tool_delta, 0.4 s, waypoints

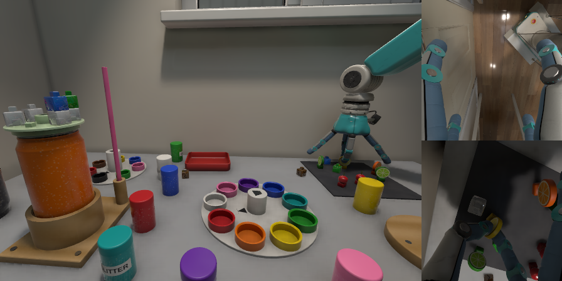R 380 199 510, 1 100 1, -45 1 -89, 0, tips 0 -7 122, 92 0 112, 0 7 122, -89 0 115. L -406 -107 -40, 0 100 0, 74 0 67, 126, tips 0 73 123, 73 0 123, 0 -73 123, -73 0 123. Base. Head -42 16. Camera 234, 0 28 96, 100 0 0

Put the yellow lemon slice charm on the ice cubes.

R497502479500500500501t500520486i492500506m500472477r503500503 L500500500 B500500500
